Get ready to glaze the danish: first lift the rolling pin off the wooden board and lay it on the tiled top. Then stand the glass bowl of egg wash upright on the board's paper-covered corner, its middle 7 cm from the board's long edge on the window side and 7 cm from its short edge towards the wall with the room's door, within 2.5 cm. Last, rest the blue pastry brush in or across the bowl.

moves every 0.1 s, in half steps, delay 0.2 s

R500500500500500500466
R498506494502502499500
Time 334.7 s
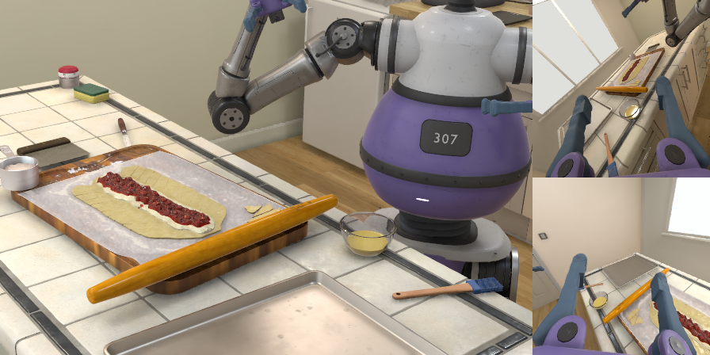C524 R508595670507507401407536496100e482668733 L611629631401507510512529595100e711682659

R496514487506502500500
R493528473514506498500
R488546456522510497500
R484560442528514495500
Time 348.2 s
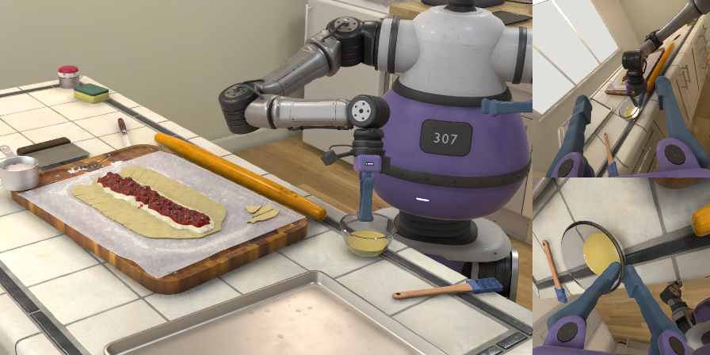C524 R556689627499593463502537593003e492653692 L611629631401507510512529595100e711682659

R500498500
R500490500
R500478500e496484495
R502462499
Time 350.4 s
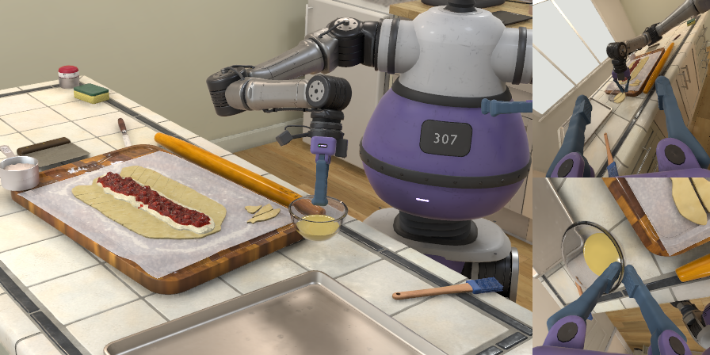C524 R526677617493593463519537591003e484645700 L611629631401507510512529595100e711682659

R395492468498518501500
R397494467498516501500
R397494467499516503500
R397492467499518503500
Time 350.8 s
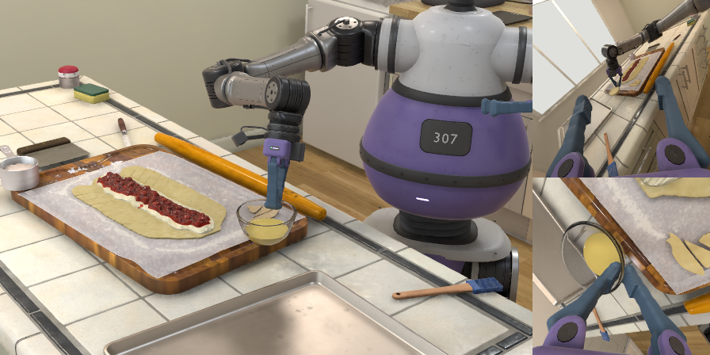C524 R503676609489593465530537588003e482642702 L611629631401507510512529595100e711682660

R399492467498518501500
R404492468498516501500
R416496472499514503500
R430500476499514503500
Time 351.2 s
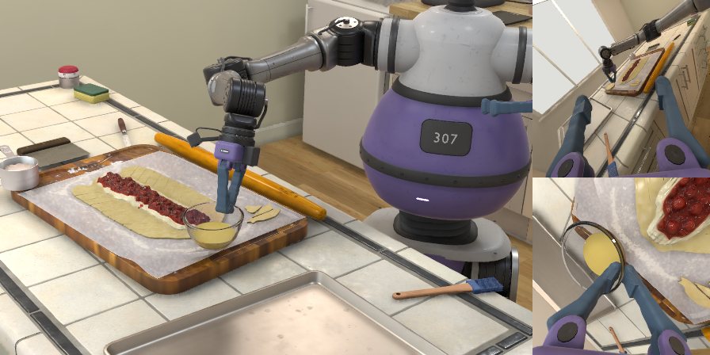C524 R480675602484593467542537583003e483640699 L611629631401507510512529595100e711682660

R448504481499510503500
R464510486499506503500
R483522493
R495528497
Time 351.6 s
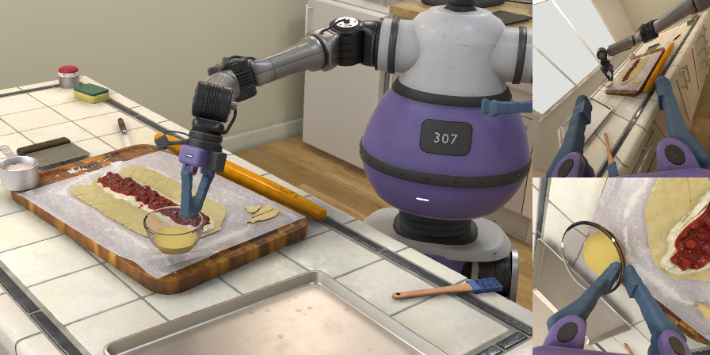C524 R467676598481593468548537580003e486638694 L611629631401507510512529595100e711682660

R502526499
R502518499500500500524
R502508499
hold
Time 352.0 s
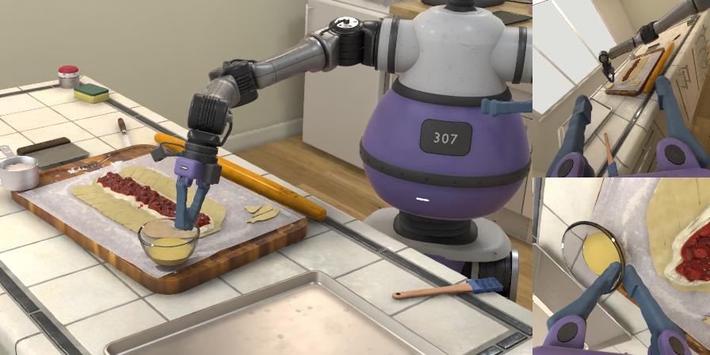C524 R466682597480593468548537579003e486640694 L611629631401507510512529595100e711682660

hold
hold
hold
hold
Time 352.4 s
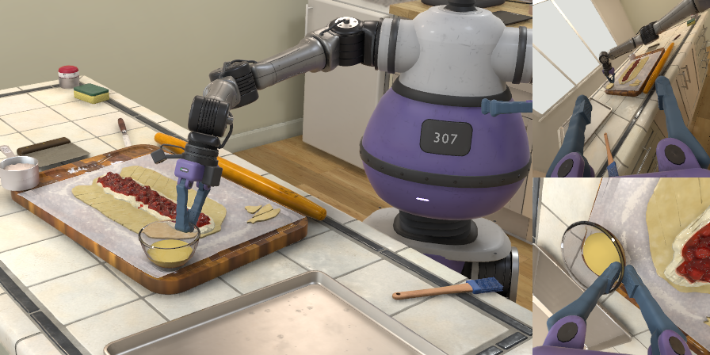C524 R467682597480593468548538579004e486641694 L611629631401507510512529595100e711682660

hold
hold
hold
hold
